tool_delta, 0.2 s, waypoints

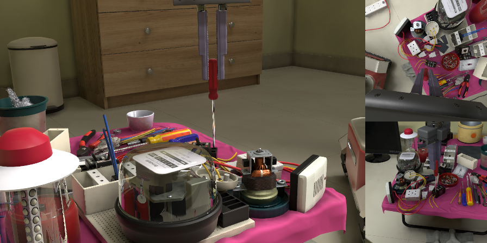R 50 131 776, 1 100 0, -100 1 3, 15. Camera 307, -1 27 96, 100 3 0

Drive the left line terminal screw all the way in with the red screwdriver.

R500500499500500500491
